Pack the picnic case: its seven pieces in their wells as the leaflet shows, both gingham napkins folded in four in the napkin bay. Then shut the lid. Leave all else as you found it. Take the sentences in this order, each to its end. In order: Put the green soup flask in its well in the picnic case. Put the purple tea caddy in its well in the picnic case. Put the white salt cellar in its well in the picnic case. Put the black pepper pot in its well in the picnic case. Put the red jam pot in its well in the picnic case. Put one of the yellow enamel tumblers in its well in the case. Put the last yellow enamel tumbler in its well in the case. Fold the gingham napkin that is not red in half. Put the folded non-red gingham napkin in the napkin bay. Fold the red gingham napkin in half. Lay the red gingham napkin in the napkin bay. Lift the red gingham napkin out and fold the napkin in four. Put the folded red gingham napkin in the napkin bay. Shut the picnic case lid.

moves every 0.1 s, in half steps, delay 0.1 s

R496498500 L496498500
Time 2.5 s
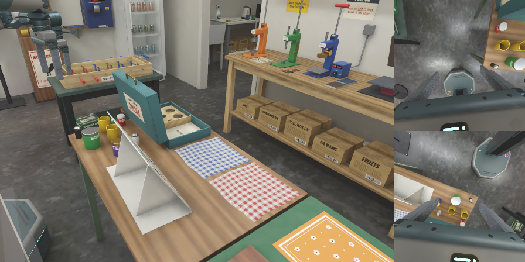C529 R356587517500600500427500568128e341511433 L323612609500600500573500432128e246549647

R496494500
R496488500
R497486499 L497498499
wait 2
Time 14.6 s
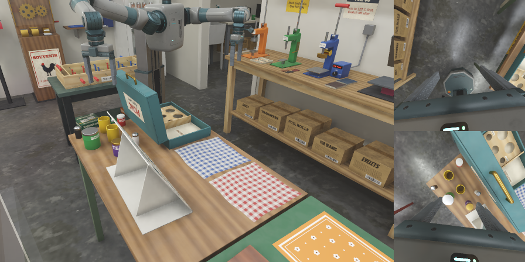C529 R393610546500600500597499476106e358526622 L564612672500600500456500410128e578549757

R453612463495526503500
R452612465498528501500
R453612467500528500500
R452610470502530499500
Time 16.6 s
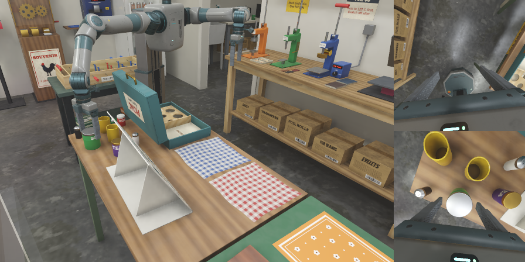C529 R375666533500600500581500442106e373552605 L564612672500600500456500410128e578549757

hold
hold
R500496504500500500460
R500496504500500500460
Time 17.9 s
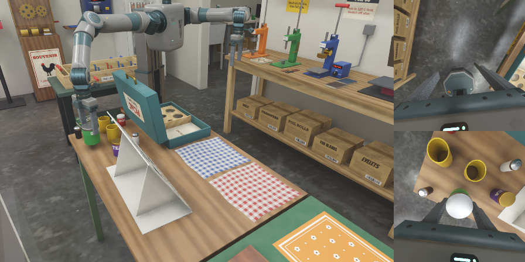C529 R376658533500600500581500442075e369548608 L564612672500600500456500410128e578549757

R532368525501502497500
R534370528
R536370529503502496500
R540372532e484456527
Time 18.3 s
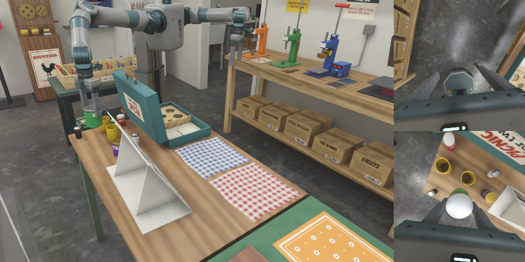C529 R382633538500600500581500441075e362534616 L564612672500600500456500410128e578549757

R542372533
R545374534502502499500
R548374535504504498500
R551376538
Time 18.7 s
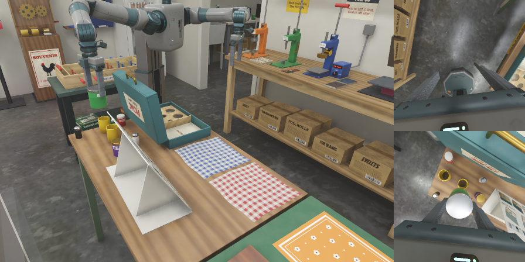C529 R389614542500600501580500440075e360527620 L564612672500600500456500410128e578549757

R556380542505502496500
R561384544504502494500
R568390549505504493500
R574396553506504495500
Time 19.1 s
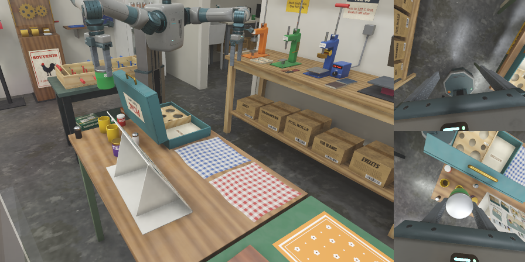C529 R399593549502600503579500439075e360519624 L564612672500600500456500410128e578549757

R584410560508506494500
R594426566509506491500
R602454573509508491500
R604482579509508491500
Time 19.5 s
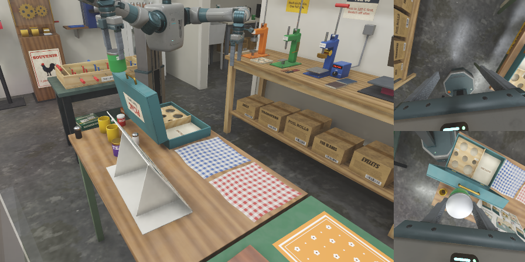C529 R415575560506600507577500436075e363511626 L564612672500600500456500410128e578549757

R600522579508508494500
R591554574506506495500
R576584566503506496500
R563602557501506497500
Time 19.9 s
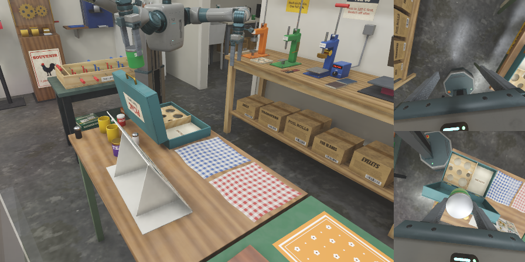C529 R433580573508599511574501432075e365512624 L564612672500600500456500410128e578549757

R551614546497504499500
R543620539496504502500
R533624531495502504500
R528626526494502505500
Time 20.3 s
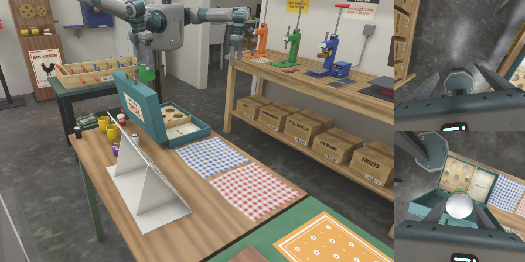C529 R441598580508599509572500430075e366515621 L564612672500600500456500410128e578549757

R523628520494502505500
R522628518492502506500
R518628514492502506500
R515628513492500506500
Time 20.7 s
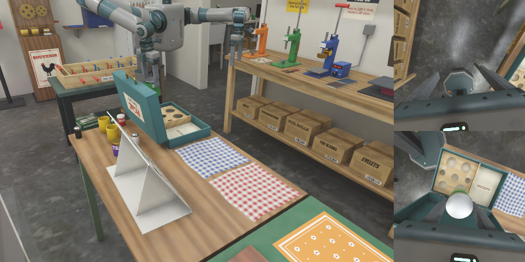C529 R446624583504600505571501429075e373524611 L564612672500600500456500410128e578549757

R511628510494500505500
R509624509494500505500
R505606506
R502582504
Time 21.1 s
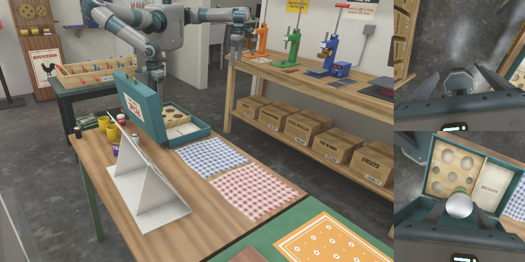C529 R449648584500600501571500429075e379536604 L564612672500600500456500410128e578549757

R499546503
hold
hold
hold
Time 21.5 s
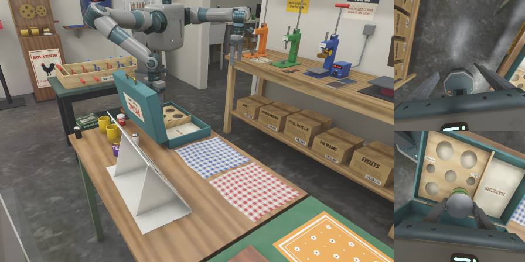C529 R449656584500600500571500429075e381540602 L564612672500600500456500410128e578549757

hold
hold
hold
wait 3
R500504500
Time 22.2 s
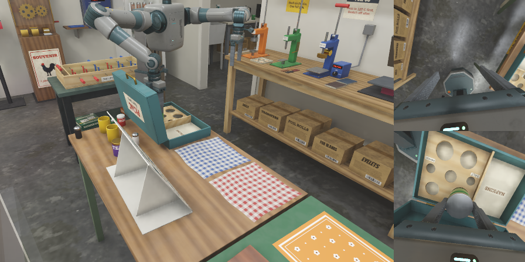C529 R449656584500600500571500429075e381539602 L564612672500600500456500410128e578549757

R500512500
R501516502
R499516503
R499518503
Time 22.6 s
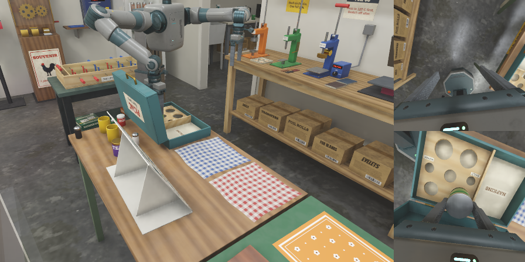C529 R449659584500600500571500429075e381541602 L564612672500600500456500410128e578549757

R499524503
R499526503
R497526504
R497516504
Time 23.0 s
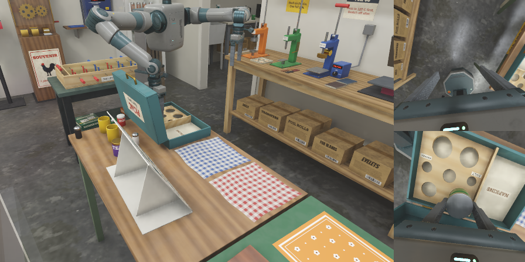C529 R449663584500600500571500429075e382544601 L564612672500600500456500410128e578549757

hold
hold
hold
R499496503500500500513
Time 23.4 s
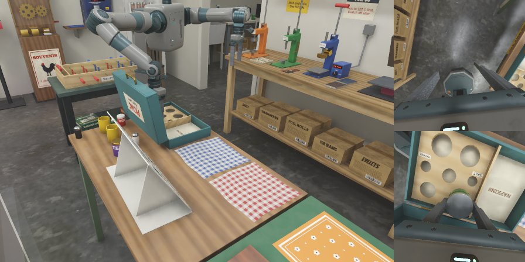C529 R449665584500600500571500429075e383545600 L564612672500600500456500410128e578549757

hold
R499498503
hold
R499484503
R499458503
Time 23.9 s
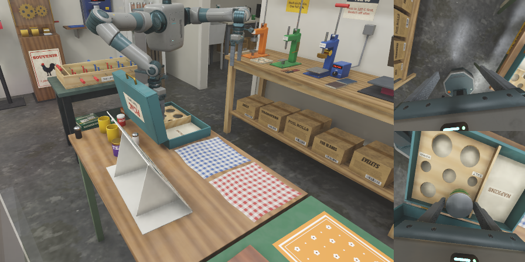C529 R449665584500600500571500429088e383545600 L564612672500600500456500410128e578549757

R500424500500502500500
R500398496502506499500
R498382486502508499500
R496376478503510496500
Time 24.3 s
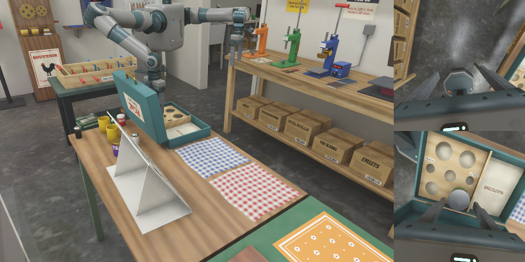C529 R449652583500600501569500428088e381539602 L564612672500600500456500410128e578549757

R492374470505512496500e470454530
R490374465505514493500e472462529
R486378462505516493500e475466527
R485380459505518493500
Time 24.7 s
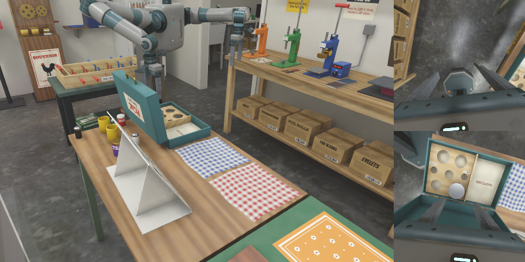C529 R447627576504600503562500422088e374526610 L564612672500600500456500410128e578549757

R480382454505520493500
R476384450505522493500
R466390443506526490500
R460396439506528490500 L499498503
